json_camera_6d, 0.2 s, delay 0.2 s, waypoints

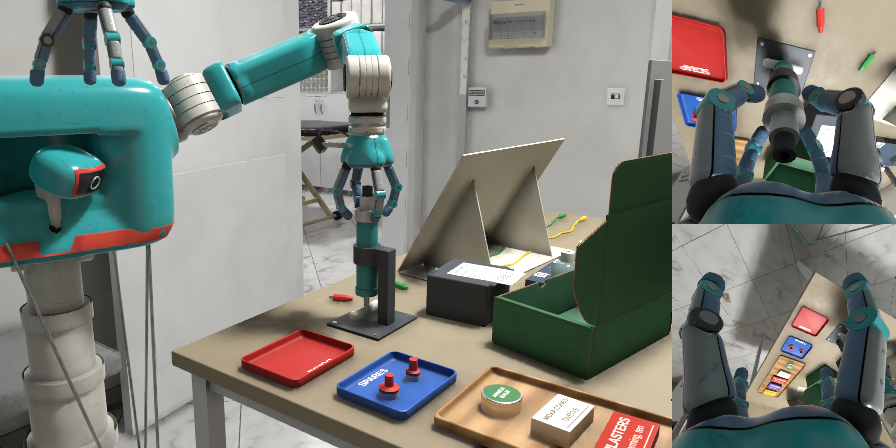R -281 -178 748, 0 97 23, 84 -13 53, 126, tips 0 -73 123, 72 0 123, 0 72 123, -72 0 123. L 51 -21 1019, 1 97 24, -33 -22 92, 51, tips 0 32 123, 32 0 123, 0 -32 123, -32 0 123. Camera 410, 0 -97 -23
{"right": {"position": [-0.281, -0.178, 0.748], "rotation": [-0.543, -0.194, 0.817, 0.839, -0.131, 0.528], "gripper": 0.126, "thumb": [0.000, -0.073, 0.123], "index": [0.072, 0.000, 0.123], "middle": [0.000, 0.072, 0.123], "ring": [-0.072, 0.000, 0.123]}, "left": {"position": [0.051, -0.021, 1.019], "rotation": [-0.944, 0.088, -0.319, -0.331, -0.222, 0.917], "gripper": 0.051, "thumb": [0.000, 0.032, 0.123], "index": [0.032, 0.000, 0.123], "middle": [0.000, -0.032, 0.123], "ring": [-0.032, 0.000, 0.123]}}

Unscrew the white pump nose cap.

{"right": {"position": [-0.281, -0.178, 0.748], "rotation": [-0.543, -0.193, 0.817, 0.839, -0.131, 0.528], "gripper": 0.126, "thumb": [0.000, -0.073, 0.123], "index": [0.072, 0.000, 0.123], "middle": [0.000, 0.072, 0.123], "ring": [-0.072, 0.000, 0.123]}, "left": {"position": [0.051, -0.021, 1.019], "rotation": [-0.920, 0.102, -0.379, -0.392, -0.217, 0.894], "gripper": 0.035, "thumb": [0.000, 0.023, 0.123], "index": [0.025, 0.000, 0.123], "middle": [0.000, -0.025, 0.123], "ring": [-0.025, 0.000, 0.123]}}
